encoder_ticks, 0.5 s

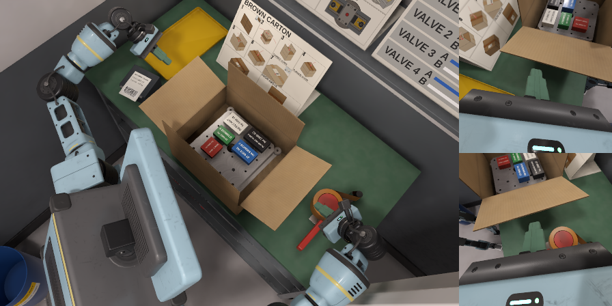R joints 120 15 -78 39 -52 88 98, 651 -63 1089, -14 72 -68, 95 29 12, 0. L joints 128 102 -85 82 -53 85 102, 391 612 1079, 51 -52 -68, -81 -55 -19, 0. Torso joints 412. Base. Camera 261 -204 2199, 17 34 -93, 93 -38 3
3418,2214,1156,2488,1459,3051,3160,0,3509,3213,1081,2977,1448,3020,3214,0,412,0,0,2048

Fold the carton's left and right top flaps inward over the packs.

3411,2214,1157,2480,1462,3057,3149,0,3524,3214,1045,2977,1446,3002,3220,0,413,0,0,2048
